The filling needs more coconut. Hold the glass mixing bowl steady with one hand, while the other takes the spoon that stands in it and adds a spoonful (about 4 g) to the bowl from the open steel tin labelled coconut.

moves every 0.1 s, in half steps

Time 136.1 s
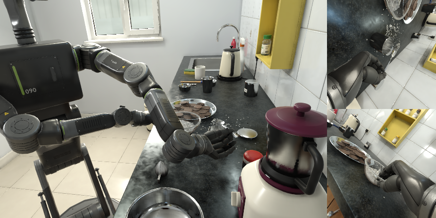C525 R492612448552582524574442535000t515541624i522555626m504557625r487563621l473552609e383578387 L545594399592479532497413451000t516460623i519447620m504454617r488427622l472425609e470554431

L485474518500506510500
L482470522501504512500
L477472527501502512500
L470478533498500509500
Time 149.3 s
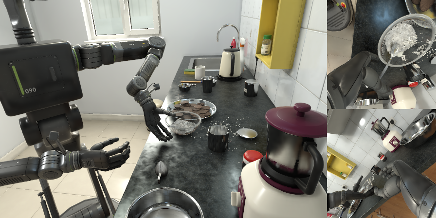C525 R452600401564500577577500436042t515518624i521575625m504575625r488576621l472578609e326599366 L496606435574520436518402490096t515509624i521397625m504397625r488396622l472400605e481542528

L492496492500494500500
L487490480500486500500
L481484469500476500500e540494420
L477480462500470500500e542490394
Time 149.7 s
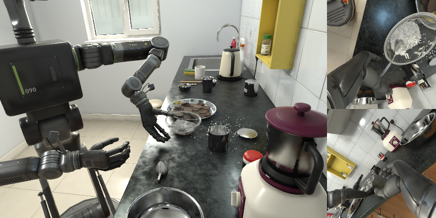C525 R452600401564500577577500436042t515518624i521575625m504575625r488576621l472578609e326599366 L493604431581520446519402492096t515509624i521397625m504397625r488396622l472400605e485542519

L480478457502466500500e540488383
L489480451500468500500e528490385
L504478442500470500500e520486393
L514480444500474500500
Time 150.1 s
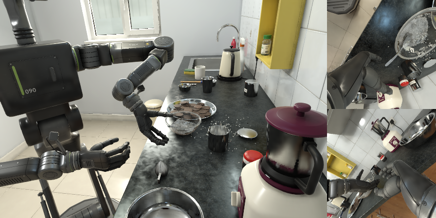C525 R452600400564500577577500436042t515518624i521575625m504575625r488576621l472578609e326600366 L493600421591521465520402496096t515509624i521397625m504397625r488396622l472400605e492539496

R498498500 L514484454500482500500
L508490472500490500500
L503494487
L500496498500498498500
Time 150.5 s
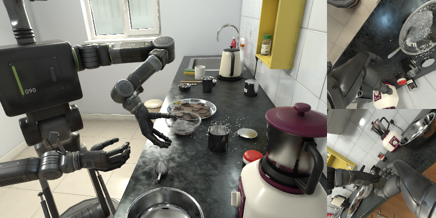C525 R453600400564500577577500436042t515518624i521575625m504575625r488576621l472578609e327600366 L496598416594521472521402497096t515509624i521397625m504397625r488396622l472400605e492538486

hold
L496498501500500500500
hold
hold
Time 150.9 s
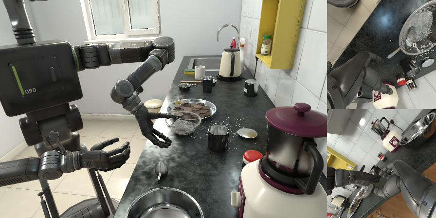C525 R452600400564500577577500436042t515518624i521575625m504575625r488576621l472578609e327600366 L495598416594521472521402497096t515509624i521397625m504397625r488396622l472400605e492538486

hold
hold
hold
hold
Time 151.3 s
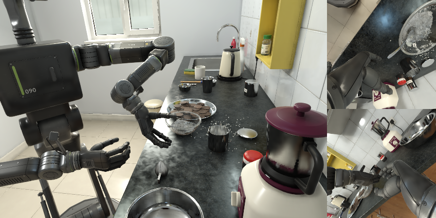C525 R453600400564500577577500436042t515518624i521575625m504575625r488576621l472578609e327600366 L495598416594521472521402497096t515509624i521397625m504397625r488396622l472400605e492538486

hold
hold
L501490496503504497500
L506484490509510496500t500501500i500499500m500499500r500499500l500497498
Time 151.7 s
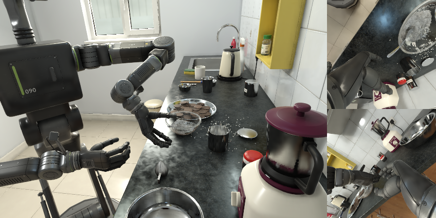C525 R452600400564500577577500436042t515518624i521575625m504575625r488576621l472578609e327600366 L496598416593520471520402496096t515509624i521397625m504397625r488396622l472400605e492538486

L513476485519516494500
L517470482525522492500
L520466479527524492500
L520468479527524492500
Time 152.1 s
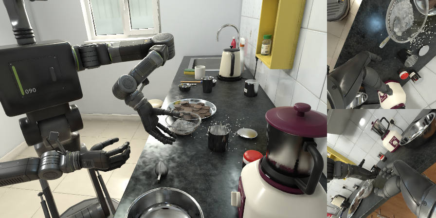C525 R452600400564500577577500436042t515518624i521575625m504575625r488576621l472578609e327600366 L500592411589522459512404475096t515510624i521397625m504396626r488395622l473400605e492534485

L522468481527526492500
L523470483529526492500
L521470485529526494500e498474498
L519472484529526494500e497472497
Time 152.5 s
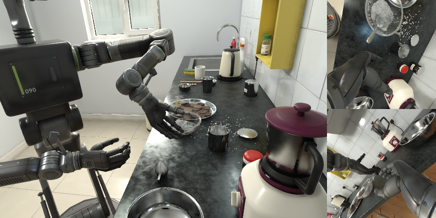C525 R453600401564500577577500436042t515518624i521575625m504575625r488576621l472578609e327599366 L505586407581528448501411455096t515510624i521397625m504396626r488395622l473400605e492530485

L521472483527526494500
L522476487527526494500
L520476489527526494500
L521478491527526494500
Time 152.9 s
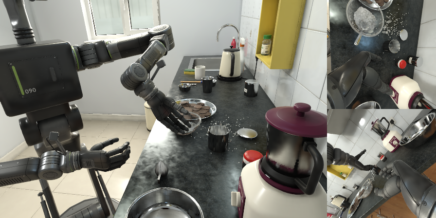C525 R452600400564500577577500436042t515518624i521575625m504575625r488576621l472578609e327599366 L509582404573535441489420440096t515510624i521397625m504396626r488395622l473400605e491526485

L521480491528526496500
L523482491528526496500
L521484493528526496500
L520484496528528496500
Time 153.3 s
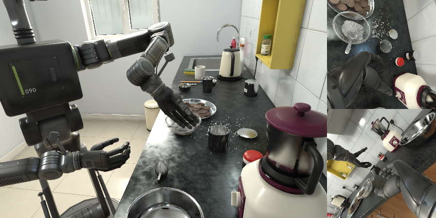C525 R453600400564500577577500436042t515518624i521575625m504575625r488576621l472578609e327599366 L514580402562546436475434429096t515510624i521397625m504396626r488395622l473400605e491523485

L522486497528528496500
L522488499528526496500
L520490500528526498500
L520490500528528498500e497484503
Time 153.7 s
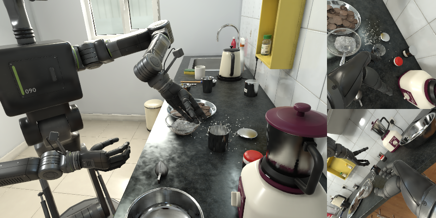C525 R453600400564500577577500436042t515518624i521575625m504575625r488576621l472578609e327599366 L519578402548559435457452424096t515510624i521397625m504396626r488395622l473400605e490521486

L521492502528528498500
L521496504526528498500
L520498506526528498500e502510510
L520500508528528498500e503512512
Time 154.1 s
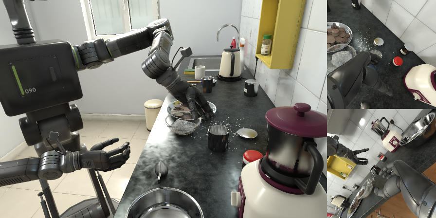C525 R452600400564500577577500436042t515518624i521575625m504575625r488576621l472578609e327599366 L523578403536571440441467426096t515510624i521397625m504396626r488395622l473400605e490520488

L521502510528528498500e502508508
L521502510526528498500
L521504510526528498500
L519508512526528498500
